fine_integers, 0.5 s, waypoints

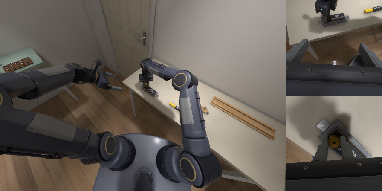R 589 70 39, 0 0 -100, 29 -96 0, 25. L 420 237 233, 43 -61 -67, -81 -58 1, 110. Base. Camera 44 12 683, 56 8 -83, 15 -99 0
58922,7049,3937,31046,4672,19,2457,42012,23689,23307,22870,-11657,10106,11000,0,0,0

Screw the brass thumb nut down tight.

58893,7020,3849,29243,-11372,-25,1967,42026,23709,23299,22874,-11668,10113,11000,-5,-5,3
